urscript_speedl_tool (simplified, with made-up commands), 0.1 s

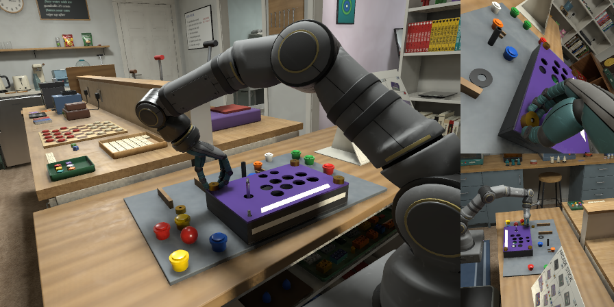R -57 278 627, -1 100 0, 97 1 26, 19, tips 11 23 104, 20 55 106, 5 55 105. Base. Camera 358, -2 31 95, 100 6 0

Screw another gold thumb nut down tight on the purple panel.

speedl(in_tool([0.004, -0.007, -0.001, 0.02, 0.02, 0.04]), a=5)
rq_move(187)
set_thumb([0.000, -0.014, 0.001])
set_index([0.012, 0.011, 0.000])
set_middle([0.000, 0.000, 0.000])
set_base([0.000, 0.000, 0.00])
